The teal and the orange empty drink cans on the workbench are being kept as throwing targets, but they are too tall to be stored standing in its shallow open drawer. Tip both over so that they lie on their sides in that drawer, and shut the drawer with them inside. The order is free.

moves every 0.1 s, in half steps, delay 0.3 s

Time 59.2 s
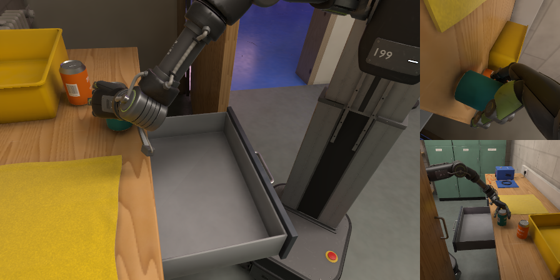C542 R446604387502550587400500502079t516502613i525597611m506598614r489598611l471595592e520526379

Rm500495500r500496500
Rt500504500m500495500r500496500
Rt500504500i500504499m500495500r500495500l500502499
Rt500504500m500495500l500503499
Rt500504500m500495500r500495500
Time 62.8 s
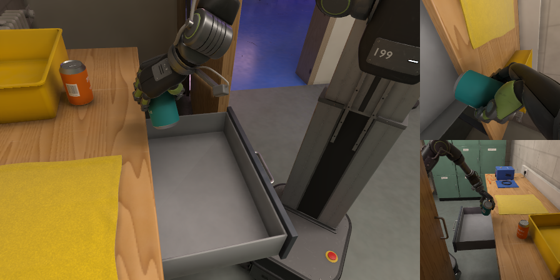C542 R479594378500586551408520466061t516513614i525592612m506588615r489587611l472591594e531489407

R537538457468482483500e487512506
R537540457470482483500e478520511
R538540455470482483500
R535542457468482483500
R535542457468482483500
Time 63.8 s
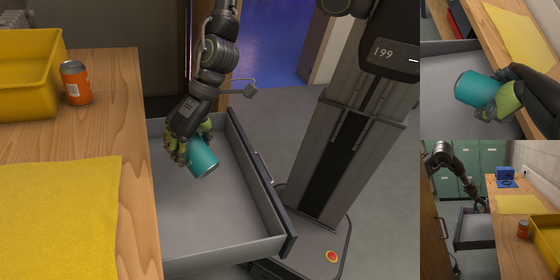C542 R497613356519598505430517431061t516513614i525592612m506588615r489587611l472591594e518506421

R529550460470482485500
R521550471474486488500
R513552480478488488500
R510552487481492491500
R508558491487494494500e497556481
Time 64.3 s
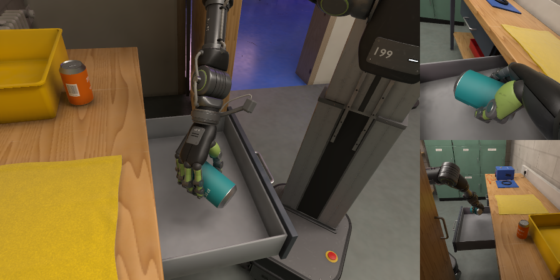C542 R507626344535592483445506417061t516513614i525592612m506588615r489587611l472591594e512527426

R503560494490496496500
R503554494
R502540498496500499500
R502524500
R502512500t499508499m501494499
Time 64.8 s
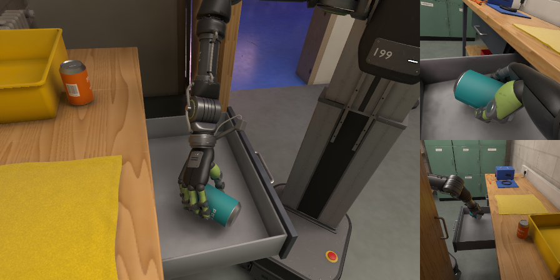C542 R508640342541588476450500413061t516513614i525592612m506588615r489587611l472591594e511540420

Rt500502500m500498500r500499500
Rt500499500i500501500m500501500r500501500
R500500500t500499500m500502500r500502500l500501499
Rt500499500i500502499m500502500r500503500l500502499
Rt500498500i500503499m500502500r500503500l500503499
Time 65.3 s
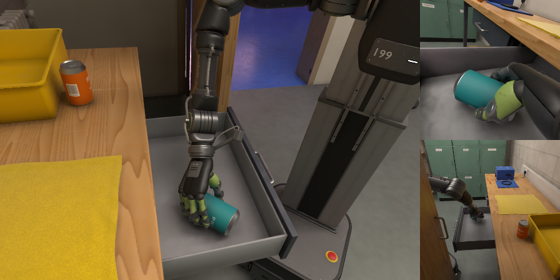C542 R508644342541588475450499414062t516512614i525592612m506589614r489587611l472591594e511542419

Rt500496500i500504499m500504500r500504500l500504498
Rt500496500m500503500
Rt500495500m500503500r500504500l500501500
Rm500502500r500503500
Ri500499500r500503500
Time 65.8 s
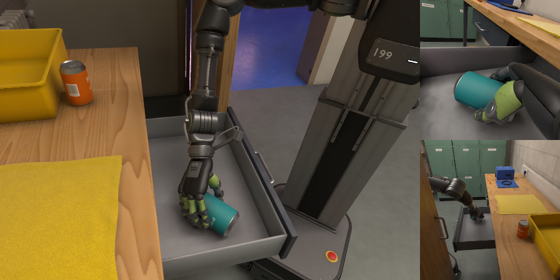C542 R508644342541588475450499414070t516508614i525595611m506593614r489592611l472594593e511543418

hold
Ri500498501
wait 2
R502496500t500498500i500502500m500502500r500501500l500502499
R502490500t500493500i500506498m500507500r500504500l499505497
R502480500
R502466500
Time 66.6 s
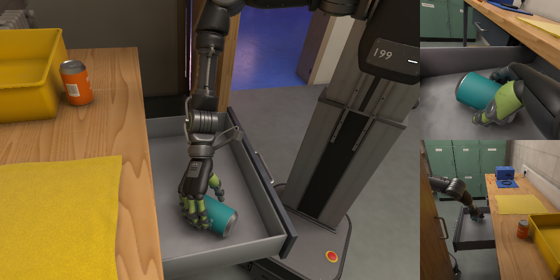C542 R508644342541588475450499414074t516505614i525594611m506595614r489596611l472592594e511542419

R502454498502500498500r500502499
R502444498503498492500
R502442498506498487500
R498444502508498477500r500501500
R495448507511500469500r500501500e505426432
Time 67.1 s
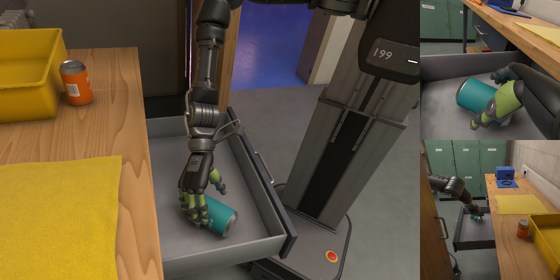C542 R508637342542587475450500414084t516498614i525598610m506602614r489600610l471595592e511536421

R492452513514502466500
R495456517512504463500
R496460526510506461500
R497466532508510461500
R496474540506514462500
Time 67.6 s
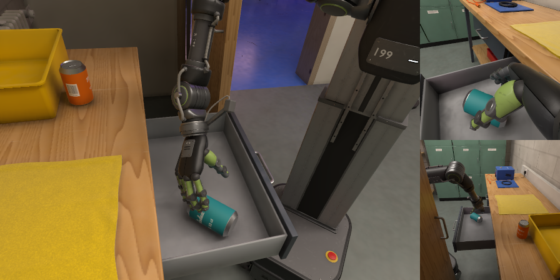C542 R507622344563576482451520415084t516498614i525598610m506602614r488602610l471595592e512519408

R494480548503520466500
R493488556501524470500e495508534
R494496560499526471500e495512544
R494504564498530475500e496512548
R495508566499534480500e498512550
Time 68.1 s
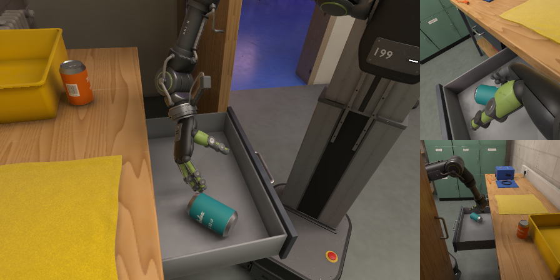C542 R506616355580554474449539424084t516498614i525599610m506602614r488602610l471596592e513516408

R498510564499536484500
R500512565498538488500
R498512561499538494500
R499512557501538496500
R500512551502540500500
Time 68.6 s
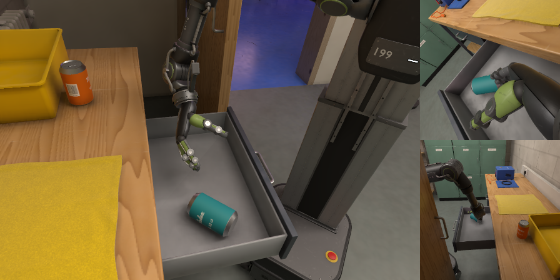C542 R504618371576540449436548440084t516498614i525599610m506602614r488602610l471596592e513519420

R499510544504540503500
R498508540505538505500
R494504538507538505500
R491500533509538508500
R485496530511538508500e505480493
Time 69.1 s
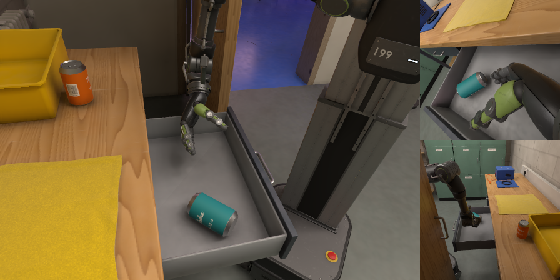C542 R503620382557541429420548463084t516498614i525599610m506602614r488602610l471596591e515517427

R481490529513538510500e506476487
R477486531513538510500e505474479
R471480532513538510500e505472470
R464474533515536510500
R456468533515536510500
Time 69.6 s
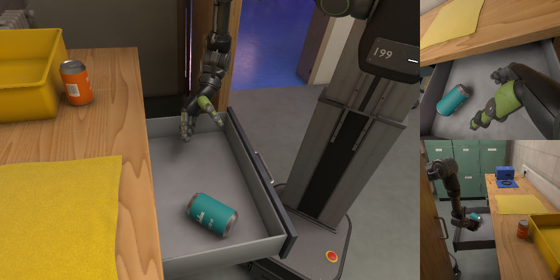C542 R498620390528550418410544496084t516498614i525599610m506602614r488602610l471596591e517511425

R450462536514536512500
R443456537514536514500e518462466
R437452538512536514500e518466454
R429452539510534516500e515474460
R421452540507534517500e514480476
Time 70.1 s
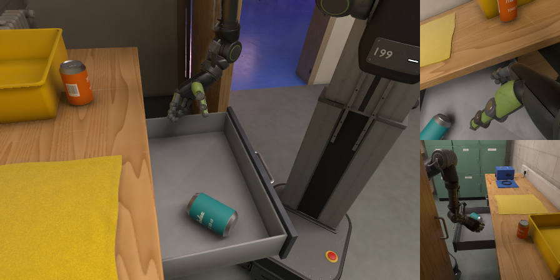C542 R487613399497562421411533530084t516498614i525599610m506602614r488602610l471597591e520502418

R412454541505534519500
R408458540503532521500
R404464541500530524500
R402470541498528526500
R400474543496528526500
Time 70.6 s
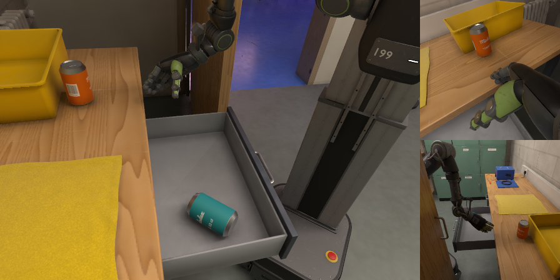C542 R466601410466564431420518557084t516498614i525599610m506602614r488602610l471597591e523497412

R398478542494526525500
R408484540494524525500
R421488536494520523500
R443490527495514517500
R461492518496510512500
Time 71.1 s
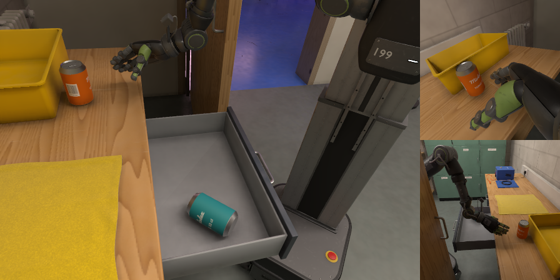C542 R440594421438552441433505574084t516498614i525599610m506602614r488602610l471597591e518505415

R482496509
R496498501
hold
hold
hold
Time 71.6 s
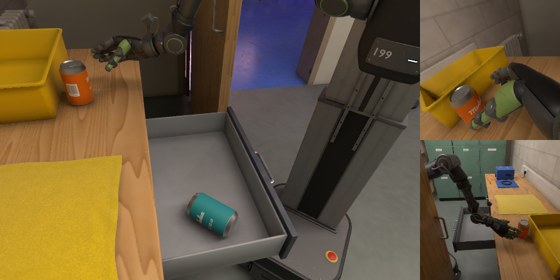C542 R428592426428542446440500580084t516498614i525599610m506602614r488602610l471597591e516510418

R491504491
R477512482
R459524467
R445532455
R441532452
R446528457
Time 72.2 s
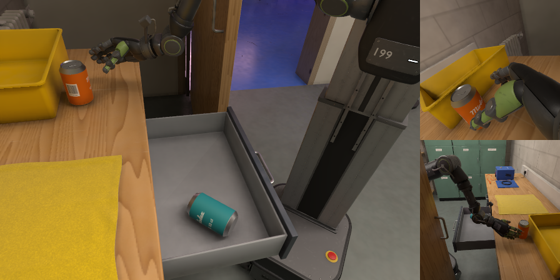C542 R425594424428542446440500580084t516498614i525599610m506602614r488602610l471597591e514514418

R464520472
R479510482
R493502493
hold
hold
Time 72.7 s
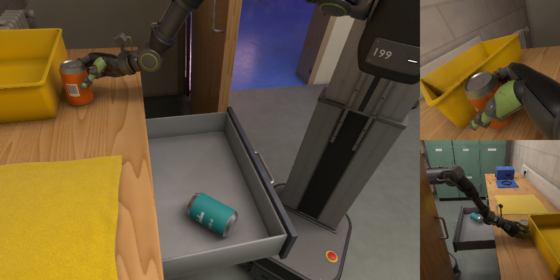C542 R413602415428542446440500580084t516498614i525599610m506602614r488602610l471597591e511526418

Rt500503500i500497501m500497500r500497501l500498501
Rt500505500i500495502m500495500r500495501l500496502
Rr500496501
Rt500503500i500496501m500495500r500494501l500495502
Rt500503500i500497501m500495500r500494500l500495502
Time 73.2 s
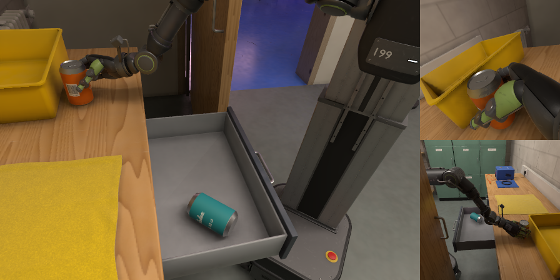C542 R412602414428542446440500580082t516500614i525597611m506600614r489599611l471594593e511527418

Rt500503500l500495502
Rt500503500i500498501m500495500r500496500l500495502
Rt500503500i500496501m500495500r500495500l500495501
Rt500503500i500496501m500495500r500495500
Rm500495500r500495500l500497501
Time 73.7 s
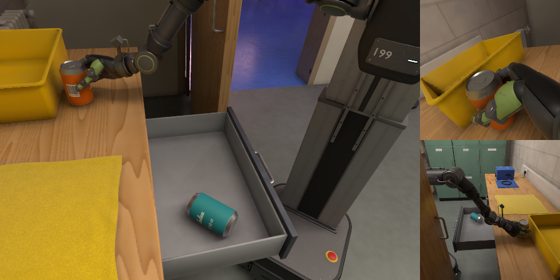C542 R412602414428542446440500580071t516505614i525592612m506593614r489591611l472584597e511527418

Rt500498500i500501500m500495500r500495500l500501500
Rm500495500r500495500
Rm500495500r500495500l501497501
Rt500499500m500495500r500501500l501495501
Rt500499500m500495500
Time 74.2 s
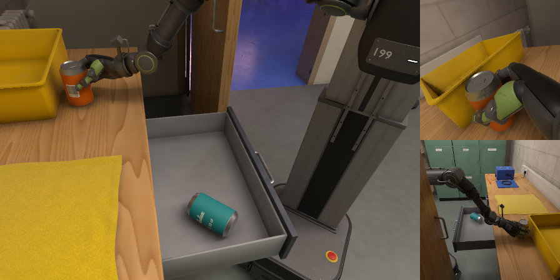C542 R412602414428542446440500580067t516505614i525590613m506585614r489584611l472581598e511527418

Rt500504500i500498500m500500499r500499500l500504499
Rt500510501i500496501r500499500
Rt500514501i500494501m500499500
Rt500511500m500497500r500498500
R502496498m500494500l500501500
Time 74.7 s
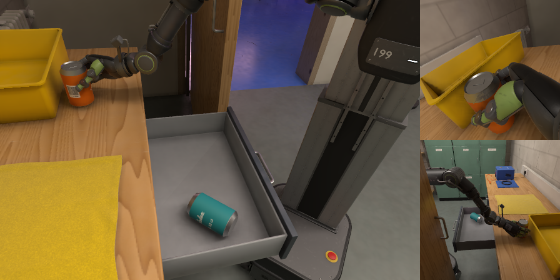C542 R412602414428542446440500580065t517505614i525589613m506584614r489583611l472580598e511527418

R502492498
R502480498
R502466498t500510500
R500452498
R502446500
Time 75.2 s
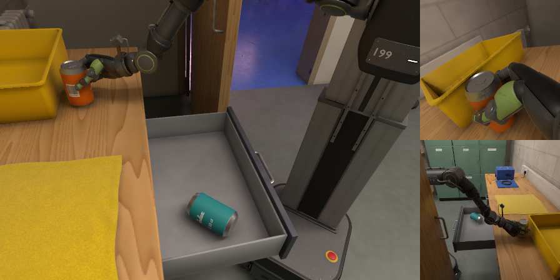C542 R412600414428543446440500580062t516506614i525586613m506583614r489583611l472582598e511525418

R502454498
R502468500
R502482500
hold
hold
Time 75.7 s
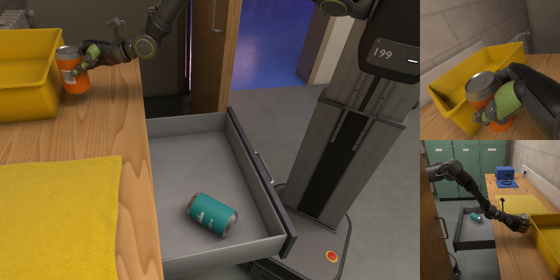C542 R412590414428543446440500580062t516506614i525586613m506583614r489583611l472582597e513517417

hold
R513498496502500498500
R527498494507500493500
R548494490512498486500
R567494485518498479500
R584494483523498473500
